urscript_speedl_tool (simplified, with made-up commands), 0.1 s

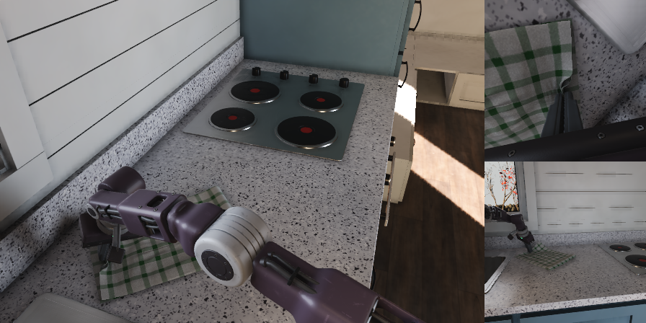R -289 619 583, -38 88 29, -86 -22 -47, 3. Camera 642, -1 56 83, 100 1 0

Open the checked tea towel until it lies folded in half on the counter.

speedl(in_tool([-0.058, 0.001, -0.152, -0.02, -0.04, 0.02]), a=5)
rq_move(255)
